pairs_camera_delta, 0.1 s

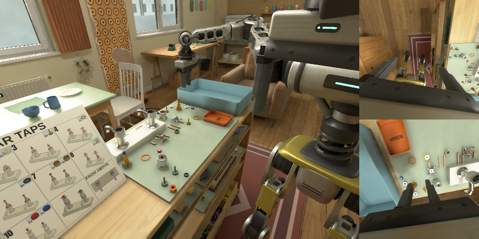R 33 -177 919, 3 87 49, -58 42 -70, 33. L 156 1 233, 3 87 50, -63 -37 68, 110. Base. Camera 513, -4 -87 -50

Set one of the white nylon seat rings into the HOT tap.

R: position x=+3 y=-7 z=+53 rotation rx=+0.6 ry=+9.2 rz=+5.1 | L: position x=+0 y=+0 z=+0 | base forward=+0 left=+0 turn_left=+0.0
